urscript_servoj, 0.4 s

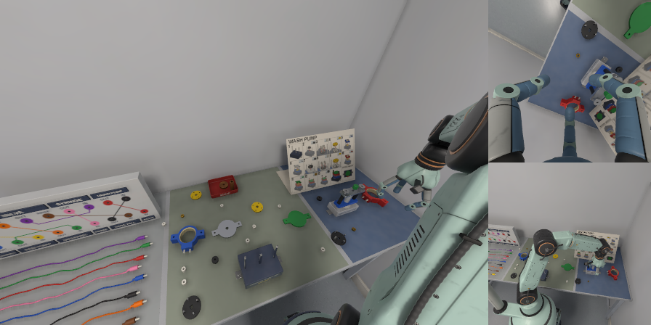R joints 63 18 96 7 64 -66, 223 -430 247, 0 1 -100, 100 -1 0, 69, tips 0 -43 146, 37 21 147, -37 22 146. Torso joints 289. Base. Camera 52 183 700, 73 -24 -64, -32 -95 0
servoj([1.1036, 0.3122, 1.6715, 0.1218, 1.1123, -1.1468])
rq_move(131)
set_thumb([0.000, -0.043, 0.146])
set_index([0.037, 0.021, 0.147])
set_middle([-0.037, 0.022, 0.146])
set_torso([0.289])
set_base([0.000, 0.000, 0.0000])

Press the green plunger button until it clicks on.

halt
